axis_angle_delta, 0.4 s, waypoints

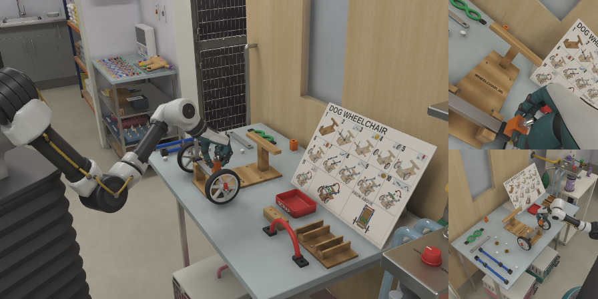R 526 -347 132, 1 0 -100, 85 -53 0, 19, tips 15 28 124, 23 61 126, 6 62 125, -10 43 56, -22 42 51. Base. Camera -450 -1059 734, 75 52 -42, 55 -83 -5

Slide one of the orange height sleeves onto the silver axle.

position: 0.0 0.0 -1.8; gripper: 0.4; thumb: 0.2 1.9 -0.6; index: -0.2 -1.1 -0.3; middle: 0.0 -0.8 -0.3; ring: 0.0 0.0 0.0; little: 0.1 -0.1 0.1
